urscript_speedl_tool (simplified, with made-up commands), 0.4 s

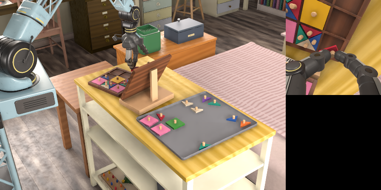R -86 880 1817, 1 100 0, 36 -1 93, 5, tips 0 -17 177, 30 126 156, 0 12 179, -30 126 156. Base. Camera 983, -2 51 86, 100 4 0

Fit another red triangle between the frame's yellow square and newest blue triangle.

speedl(in_tool([0.206, -0.051, 0.038, -0.01, 0.00, -0.11]), a=5)
rq_move(255)
set_thumb([0.000, 0.000, 0.000])
set_index([0.000, 0.000, 0.000])
set_middle([0.000, 0.000, 0.000])
set_ring([0.000, 0.000, 0.000])
set_base([0.000, 0.000, 0.000])
